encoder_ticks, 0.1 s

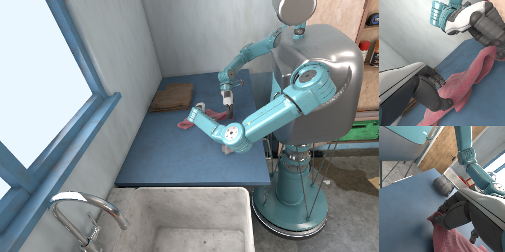R joints 51 53 -70 121 83 -46 -34, 343 -89 890, 1 17 -98, 4 98 17, 0, tips 19 38 124, 21 54 126, 8 51 124. L joints 62 15 -74 72 106 -38 -58, 493 -94 896, 3 -42 -91, -7 90 -42, 40, tips 15 -19 124, 21 -74 125, 4 -75 125. Torso joints 327. Base. Camera 316 922 1634, 20 -77 -61, -98 -12 -17
2624,2652,1252,3428,2987,1521,1663,0,19,38,124,21,54,126,8,51,124,2757,2220,1208,2871,3248,1612,1390,40,15,-19,124,21,-74,125,4,-75,125,327,0,0,2048

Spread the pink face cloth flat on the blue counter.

2624,2651,1252,3428,2987,1520,1663,0,21,76,103,18,25,111,5,39,117,2745,2209,1214,2850,3252,1610,1367,40,16,-19,124,21,-74,125,4,-74,125,327,0,0,2048
